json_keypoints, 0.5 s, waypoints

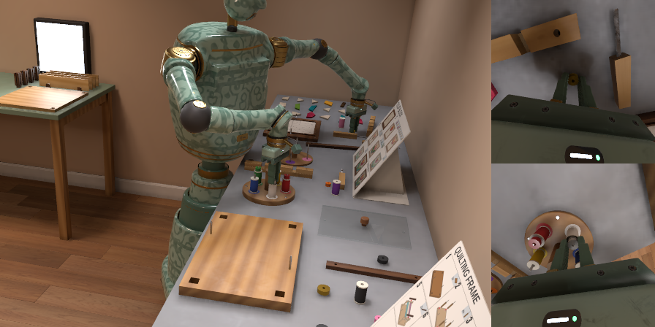R 412 -114 83, 0 -1 -100, 22 -98 1, 19. L 169 750 17, 0 0 -100, 1 -100 0, 19. Base. Camera 1417 -1340 778, -63 68 -38, 72 70 6
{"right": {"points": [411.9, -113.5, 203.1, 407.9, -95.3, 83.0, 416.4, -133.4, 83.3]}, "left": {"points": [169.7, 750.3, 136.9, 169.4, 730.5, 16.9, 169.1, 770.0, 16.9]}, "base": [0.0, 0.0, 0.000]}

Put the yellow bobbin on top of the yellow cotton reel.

{"right": {"points": [412.3, -113.2, 201.8, 406.6, -88.3, 81.5, 418.2, -140.1, 82.0]}, "left": {"points": [169.8, 750.4, 135.2, 169.1, 732.9, 15.2, 168.8, 767.6, 15.2]}, "base": [-0.1, 0.2, 0.000]}
